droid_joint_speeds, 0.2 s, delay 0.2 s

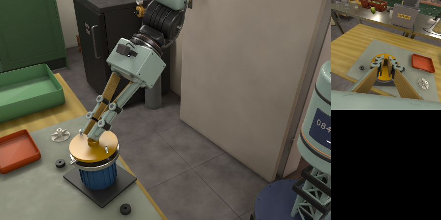R joints 26 40 121 125 37 21, 865 -222 191, 74 19 -64, 24 -97 0, 13. Torso joints 162. Camera 1039 391 671, -44 -70 -57, -84 54 0

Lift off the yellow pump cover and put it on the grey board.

[0.00, -0.03, 0.00, -0.03, -0.02, 0.04, 1.00, 0.000]
